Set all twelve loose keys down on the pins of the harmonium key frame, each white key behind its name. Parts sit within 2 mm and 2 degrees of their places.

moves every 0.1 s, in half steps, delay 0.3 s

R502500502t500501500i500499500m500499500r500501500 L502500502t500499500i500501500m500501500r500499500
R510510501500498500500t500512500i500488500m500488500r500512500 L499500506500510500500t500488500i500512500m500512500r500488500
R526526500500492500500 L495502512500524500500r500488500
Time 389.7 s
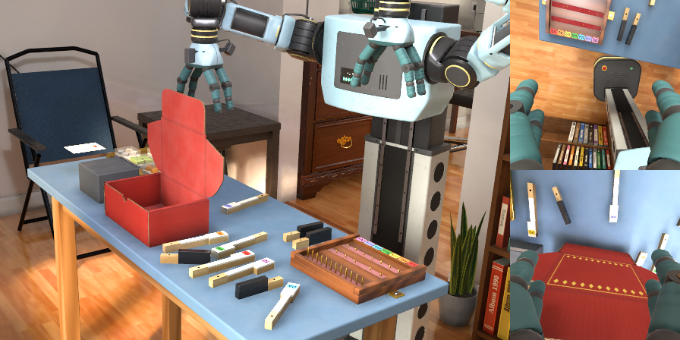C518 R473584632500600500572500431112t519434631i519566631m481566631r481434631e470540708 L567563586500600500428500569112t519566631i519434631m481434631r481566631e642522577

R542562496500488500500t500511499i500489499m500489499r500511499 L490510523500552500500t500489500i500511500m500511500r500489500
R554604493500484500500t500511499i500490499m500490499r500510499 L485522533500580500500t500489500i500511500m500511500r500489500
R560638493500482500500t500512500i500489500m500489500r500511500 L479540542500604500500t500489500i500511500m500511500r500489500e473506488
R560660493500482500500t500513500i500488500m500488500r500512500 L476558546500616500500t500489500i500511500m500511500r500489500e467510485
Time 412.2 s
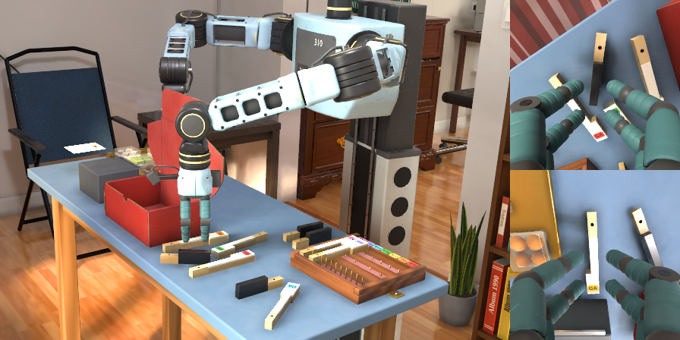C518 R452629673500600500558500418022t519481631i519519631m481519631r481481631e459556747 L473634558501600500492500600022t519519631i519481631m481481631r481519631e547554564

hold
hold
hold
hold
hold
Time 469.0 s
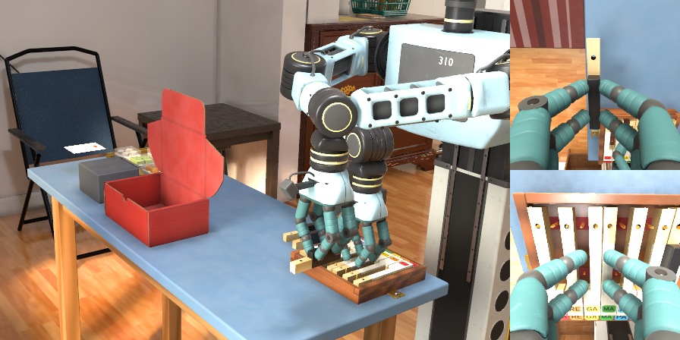C518 R553638546501600501440500580016t519484631i519516631m481516631r481485631e528565616 L529614501500600500442500581007t519510631i519487631m481488631r481511631e604550515

R457468608500504500500 L554488568
R447478633500506500500 L576488596
R442490647 L594496617
R441500652502506500500 L603510626
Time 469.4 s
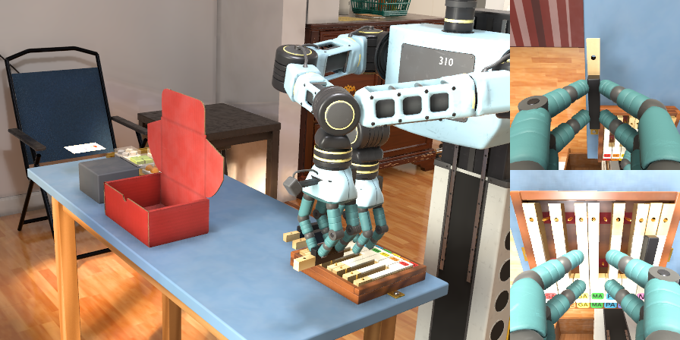C518 R550632551500600500441501581022t519481631i519519631m481519631r481482631e523562620 L531613504500600500442500581007t519510631i519487631m481488631r481511631e606549514

R446510641502506500500 L605530626e564496479
R452518624 L598550620e549504484
R467526589 L583570599e529514490
R480528554502502500500 L563584577
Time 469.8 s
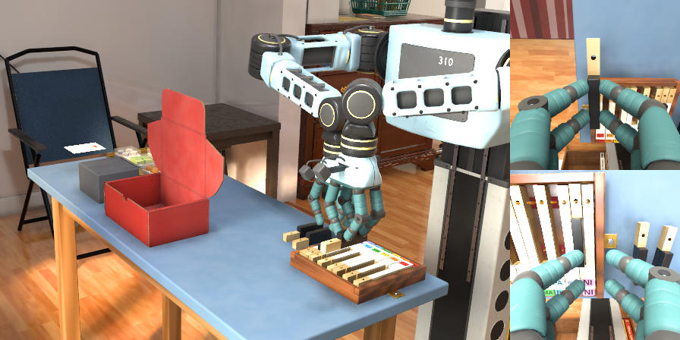C518 R542630573500600499443501582022t519481631i519519631m481519631r481481631e510559638 L545613520499600499442500581007t519510631i519487631m481488631r481511631e619546509

R492522527 L540578547
L522562524
L511538511
R500502504 L504518506
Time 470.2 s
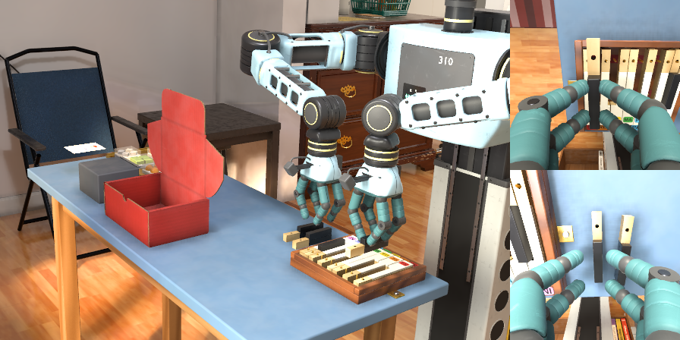C518 R536634586500600499445501583022t519481631i519519631m481519631r481481631e505559653 L557624535499600499442501581007t519510631i519487631m481488631r481511631e625548507

hold
hold
hold
hold
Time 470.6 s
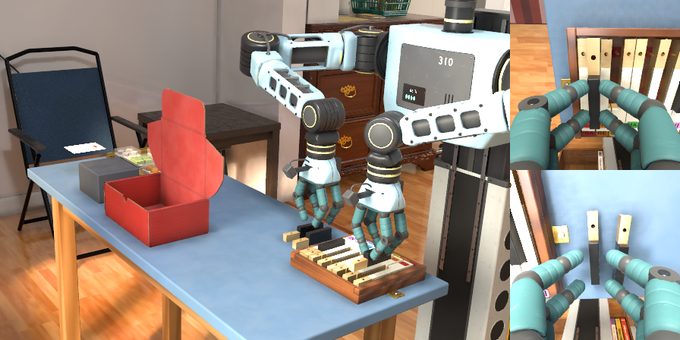C518 R536635587500600500445500584022t519481631i519519631m481519631r481481631e505560654 L559630537500600500442500581007t519510631i519487631m481488631r481511631e625551506

hold
hold
L500498502
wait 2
R502512500500496500500t500502499i500497499m500497499r500503499e501502494 L500502500503502494500
R502526498500494500500t500506498i500491497m500491497r500510497e503504488 L498506498507504489500
R502538498t500502499i500496499m500496499r500504499e505510484 L498512498
R502542498t500505499i500492498m500492498r500508498e503518490 L498516500505504494500
R502534500t500502502i500499502m500499502r500501502 L500520502
